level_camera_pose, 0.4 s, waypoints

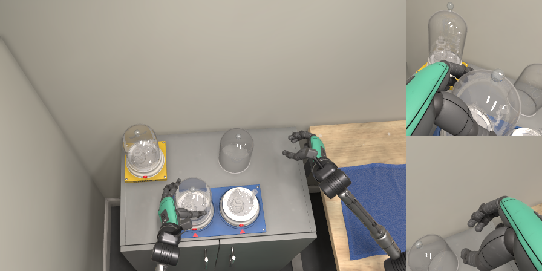R 272 1137 531, -61 70 36, 51 0 86, 36, tips 15 21 124, 24 72 126, 6 72 125, -10 40 66, -22 39 60. L -33 1243 399, 58 63 51, 62 6 -78, 96, tips 26 17 121, 26 -109 123, 5 -106 125, -13 -100 121, -28 -100 105. Camera 1406, 1 90 44, 100 -1 0
R568784383439570536551500586036t500500500i500500500m500500500r500500500l500500500 L492811350558563551562506422096t500500500i500500500m500500500r500500500l500500500

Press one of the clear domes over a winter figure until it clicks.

R568785383439571536551500586035i500501500m500499500 L491815351558565550563503422094t490479503i494520505m499509501r500502500l501500500
